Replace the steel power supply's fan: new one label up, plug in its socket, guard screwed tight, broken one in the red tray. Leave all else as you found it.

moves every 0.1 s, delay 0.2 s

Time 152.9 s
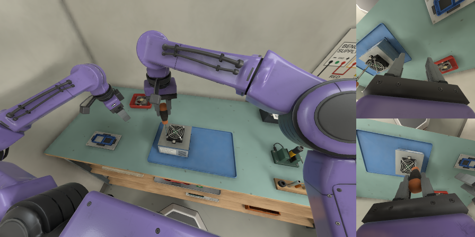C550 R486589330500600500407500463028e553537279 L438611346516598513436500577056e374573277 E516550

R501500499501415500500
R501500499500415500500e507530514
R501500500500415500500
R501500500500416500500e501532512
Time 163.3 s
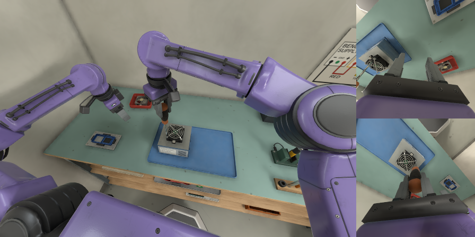C550 R486590330500600501441500419028e555541281 L438611346516598513436500577056e374573277 E516550

R501500500500415501500
R501500500500415501500e503532512
R501499500501416501500
R501499500501416500500e498531509
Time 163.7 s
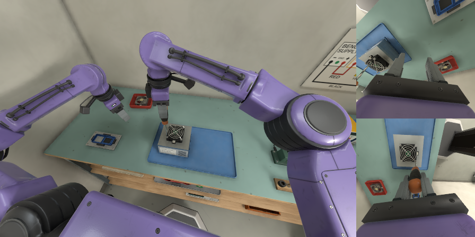C550 R486590329499600500527500404028e557550285 L438611346516598513436500577056e374573277 E516550

R501500500501416500500
R500500500501415500500e495519505
R500500501501415500500e497509502
R500500501500415501500e498503500
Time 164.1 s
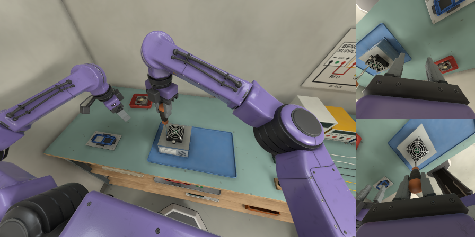C550 R486590329499600500587501450028e556557287 L438611346516598513436500577056e374573277 E516550

R501500500500415500500e500499499
R501500500500416500500e499498499
R500499500501416500500e500499499
R500499500501416501500e498500501
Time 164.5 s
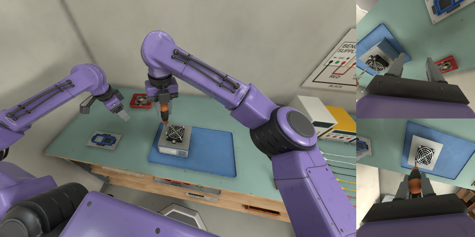C550 R487590330499600499589501546028e555559288 L438611346516598513436500577056e374573277 E516550

R499500500500419501500
R500504500500440500500
R500507500500468500500
R500507500500509500500
